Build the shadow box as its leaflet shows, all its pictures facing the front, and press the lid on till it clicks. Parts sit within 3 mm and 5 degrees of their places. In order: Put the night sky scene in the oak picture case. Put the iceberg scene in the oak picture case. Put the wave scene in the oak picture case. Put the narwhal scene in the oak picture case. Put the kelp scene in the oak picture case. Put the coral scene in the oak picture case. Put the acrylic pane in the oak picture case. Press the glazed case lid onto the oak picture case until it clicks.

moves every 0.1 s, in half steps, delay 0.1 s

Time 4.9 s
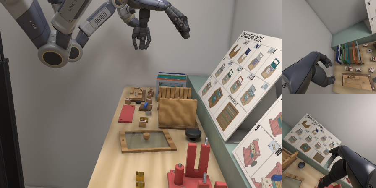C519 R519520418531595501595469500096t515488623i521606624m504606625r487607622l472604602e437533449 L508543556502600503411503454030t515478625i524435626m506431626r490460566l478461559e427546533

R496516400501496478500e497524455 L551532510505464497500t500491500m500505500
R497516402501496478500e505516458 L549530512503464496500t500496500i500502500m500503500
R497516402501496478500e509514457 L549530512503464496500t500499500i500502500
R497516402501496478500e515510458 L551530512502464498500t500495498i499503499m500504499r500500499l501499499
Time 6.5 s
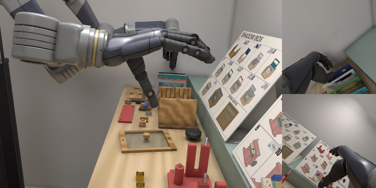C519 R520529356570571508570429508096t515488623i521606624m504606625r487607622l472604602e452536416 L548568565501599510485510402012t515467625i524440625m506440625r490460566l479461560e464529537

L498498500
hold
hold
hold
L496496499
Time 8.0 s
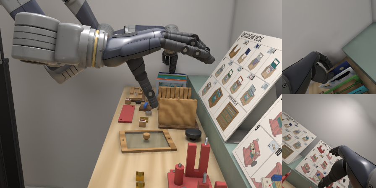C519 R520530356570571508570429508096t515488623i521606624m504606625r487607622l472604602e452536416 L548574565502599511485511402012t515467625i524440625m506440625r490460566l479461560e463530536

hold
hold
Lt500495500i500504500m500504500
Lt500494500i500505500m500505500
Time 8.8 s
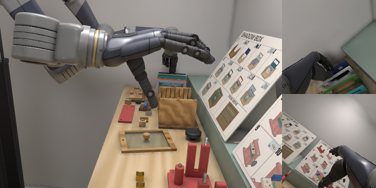C519 R520530356570571508570429508096t515488623i521606624m504606625r487607622l472604602e452536416 L548576565502599511485511402000t515461625i524446626m506446626r490460566l479461560e463530536

Lt501489496i499502498m500504497r500500497l500500498
Lt501485494i499504497m500506496l501500497
Li499506498m500507497r500500497
L498496500r500500497l501499497
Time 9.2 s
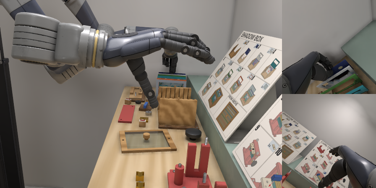C519 R520530356570571508570429508096t515488623i521606624m504606625r487607622l472604602e452536416 L548576565501599511485511402000t515459624i524445625m506446625r490460564l479461558e463530536

L496488499t501488496m499507497r500500497
L498474500r500500497l500500498
L498450500r500500497l500500498
L498426502e512486514
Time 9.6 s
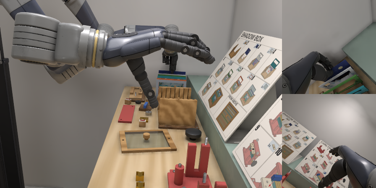C519 R520530356570571508570429508096t515488623i521606624m504606625r487607622l472604602e452536416 L548572565501599511485511402000t515460624i524446625m506446625r490460560l479460555e463530536

L498410502r500499497l500499498e516480517
L498404500e520476513
L498410500
L498422500r499499499l500499499
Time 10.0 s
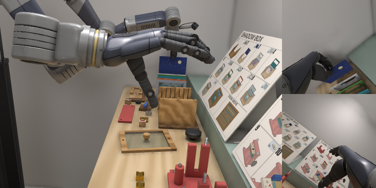C519 R520530356570571508570429508096t515488623i521606624m504606625r487607622l472604602e452536416 L548553565502599511485511402000t515459624i524446625m506446625r490459557l479459552e466527539

L499440494500506500500
L499458484500516500500
L499478469500524500500r500498499
L499492455500532500500
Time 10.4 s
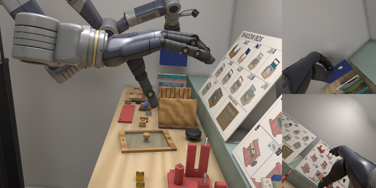C519 R520530356570571508570429508096t515488623i521606624m504606625r487607622l472604602e452536416 L548541563503599511478511403000t515459624i524446625m506446625r490458556l478458552e468524540

L502498438500536500500
L504500426500534500500
L505498418500534500500
L505498418498536500500e496508489
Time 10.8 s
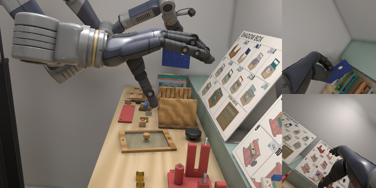C519 R520530356570571508570429508096t515488623i521606624m504606625r487607622l472604602e452536416 L549541548505599510453511412000t515459624i524446625m506446625r490457556l478458551e465528538

L505498420498536500500e497506491
L502500421500534500500e498506489
L503498419500534500500
L505498420500534500500
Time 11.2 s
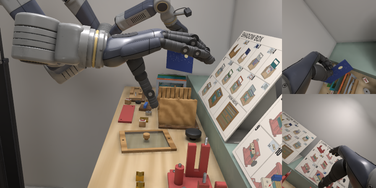C519 R520530356570571508570429508096t515488623i521606624m504606625r487607622l472604602e452536416 L550541530507599508431511428000t515459624i524446625m506446625r490457556l478458551e464529535

L505498420498534500500
L505500420498536500500
L505498420498536498500
L504498422500534498500
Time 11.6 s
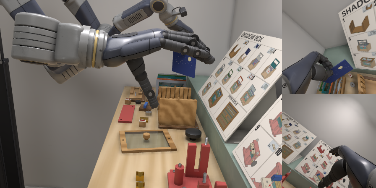C519 R520530356570571508570429508096t515488623i521606624m504606625r487607622l472604602e452536416 L552541512509599506415511449000t515459624i524446625m506446625r490457556l478458551e464530532

L502498421500534500500e514492490
L505500420500534500500e515490492
R498498502 L505504420498536500500
L504510424498536500500
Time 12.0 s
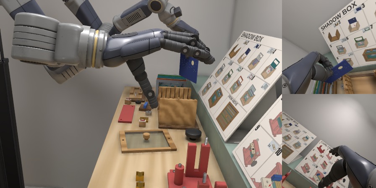C519 R520530356570571508570429508096t515488623i521606624m504606625r487607622l472604602e452536416 L553541494511599503404511473000t515459624i524446625m506446625r490457556l478458551e467529529

L502520436498534500500
L502528450500532498500
L501526468500528498500
L499516482498520500500
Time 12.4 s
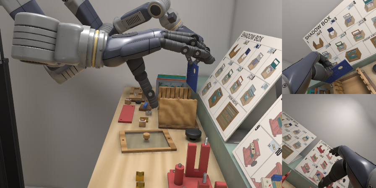C519 R520530356570571508570429508096t515488623i521606624m504606625r487607622l472604602e452536417 L554546480511599501401511499000t515459624i524446625m506446625r490457556l478458551e467529527

L499506494498510500500
L498500500
hold
hold
hold
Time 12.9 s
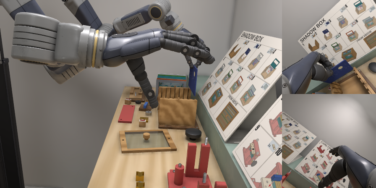C519 R520530356570571508570429508096t515488623i521606624m504606625r487607622l472604602e452536417 L555548479512599499401512505000t515459624i524446625m506446625r490457556l478458551e466530528

hold
L498500502
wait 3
L497506504500502502500
L497512504500504502500
L497512504500504502500
L498508502
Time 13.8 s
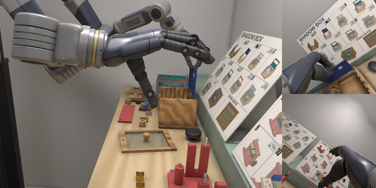C519 R520530356570571508570429508096t515488623i521606624m504606625r487607622l472604602e452536417 L555549479510599499401511507000t515459624i524446625m506446625r490457556l478458551e466530528

L498508502
L498508500
L498504502
hold
